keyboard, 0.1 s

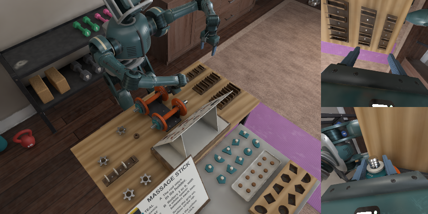R 7 1141 1020, -39 81 43, 54 58 -61, 44. L 269 966 1183, 0 100 0, -67 0 74, 80. Base. Camera 1216, -2 79 61, 100 3 0

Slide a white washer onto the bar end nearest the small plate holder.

R> a1 x10
